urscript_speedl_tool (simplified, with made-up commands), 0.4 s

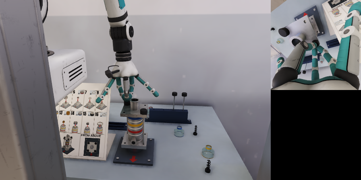R -37 300 753, 5 100 -5, -10 6 99, 5, tips 0 -8 145, 108 -35 133, 6 9 147, -10 7 146, -113 -37 129. Base. Camera 520, 0 34 94, 100 1 0

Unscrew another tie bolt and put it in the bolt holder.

speedl(in_tool([-0.001, 0.000, 0.001, 0.00, 0.00, -1.97]), a=5)
rq_move(246)
set_thumb([0.000, -0.004, 0.003])
set_index([0.000, 0.000, 0.000])
set_middle([0.000, 0.000, 0.000])
set_ring([0.005, 0.003, 0.001])
set_little([0.000, 0.000, 0.000])
set_base([0.000, 0.000, 0.000])
